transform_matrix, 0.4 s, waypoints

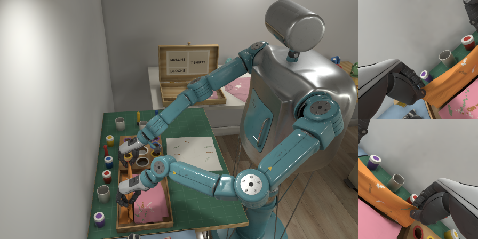R 656 -12 870, 12 0 -99, 99 0 12, 0, tips 15 37 124, 21 52 125, 5 50 125. L 652 189 881, 11 0 -99, -99 0 -11, 0, tips 15 -41 122, 21 -55 125, 4 -55 124. Base. Camera 598 814 1696, -15 -80 -59, -99 15 4
right matrix: 0.000 0.993 0.117 0.656 1.000 0.001 -0.004 -0.012 -0.004 0.117 -0.993 0.870; gripper: 0.000; thumb: 0.015 0.037 0.124; index: 0.021 0.052 0.125; middle: 0.005 0.050 0.125
left matrix: 0.000 -0.994 0.111 0.652 -1.000 0.000 0.000 0.189 0.000 -0.111 -0.994 0.881; gripper: 0.000; thumb: 0.015 -0.041 0.122; index: 0.021 -0.055 0.125; middle: 0.004 -0.055 0.124
base: 0.000 0.000 0.000

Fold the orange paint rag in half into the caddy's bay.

right matrix: 0.000 0.993 0.117 0.667 1.000 0.001 -0.004 -0.012 -0.004 0.117 -0.993 0.864; thumb: 0.015 0.043 0.122; index: 0.020 0.047 0.123; middle: 0.005 0.049 0.124
left matrix: 0.000 -0.997 0.080 0.664 -1.000 0.000 0.000 0.189 0.000 -0.080 -0.997 0.868; thumb: 0.016 -0.044 0.121; index: 0.021 -0.052 0.123
